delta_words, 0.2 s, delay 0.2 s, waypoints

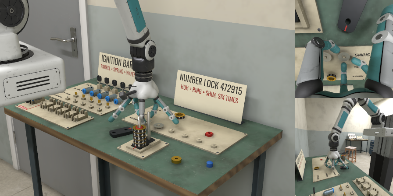R -19 576 1310, 0 100 0, 12 0 99, 43, tips 0 -29 133, 111 -36 131, 17 24 132, -17 23 133, -112 -36 129. Base. Camera 593, -1 35 94, 100 1 0

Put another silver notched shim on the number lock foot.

R right 8 down 12 away 8 cw 1t500500500i501500498m500500500r500500500l501501501 B501500500
